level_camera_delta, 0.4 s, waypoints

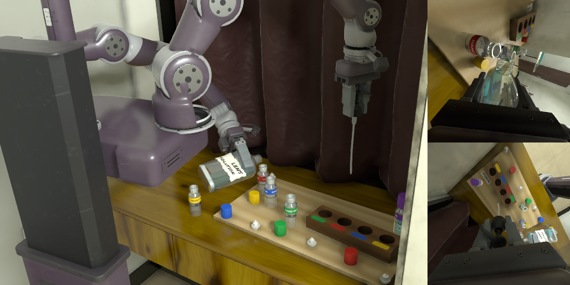R 312 430 1070, -1 100 -1, -89 -1 -45, 30. L 51 659 1222, 28 56 -78, 19 -83 -53, 56. Base. Camera 770, -3 42 91, 100 6 0

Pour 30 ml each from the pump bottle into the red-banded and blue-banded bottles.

R500500500500499500494 L501500499500499500491 B500500500
